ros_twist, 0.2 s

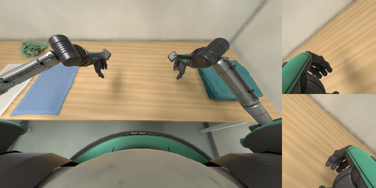R 431 -189 982, 0 0 -100, 100 0 0, 44, tips 15 17 124, 21 76 126, 4 77 125, -12 77 122, -27 79 109. L 432 193 990, 1 -1 -100, -100 0 -1, 44, tips 15 -18 124, 21 -77 125, 4 -76 125, -12 -77 122, -28 -79 109. Base. Head 0 57. Camera 93 -1 1355, 49 0 -87, 0 -100 0

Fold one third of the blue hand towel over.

right_twist: {linear: {x: 0.000, y: 0.000, z: 0.000}, angular: {x: 0.00, y: 0.00, z: 0.00}}
right_gripper: {position: 0.045}
right_thumb: {thumb_x: 0.000, thumb_y: 0.000, thumb_z: 0.000}
right_index: {index_x: 0.000, index_y: 0.000, index_z: 0.000}
right_middle: {middle_x: 0.000, middle_y: 0.000, middle_z: 0.000}
right_ring: {ring_x: 0.000, ring_y: 0.000, ring_z: 0.000}
right_little: {little_x: 0.000, little_y: 0.000, little_z: 0.000}
left_twist: {linear: {x: 0.000, y: 0.000, z: 0.000}, angular: {x: 0.00, y: 0.00, z: 0.00}}
left_gripper: {position: 0.044}
left_thumb: {thumb_x: 0.000, thumb_y: 0.000, thumb_z: 0.000}
left_index: {index_x: 0.000, index_y: 0.000, index_z: 0.000}
left_middle: {middle_x: 0.000, middle_y: 0.000, middle_z: 0.000}
left_ring: {ring_x: 0.000, ring_y: 0.000, ring_z: 0.000}
left_little: {little_x: 0.000, little_y: 0.000, little_z: 0.000}
cmd_vel: {linear: {x: -0.029, y: 0.247}, angular: {z: 0.01}}
head: {pan: 0.00, tilt: 0.00}
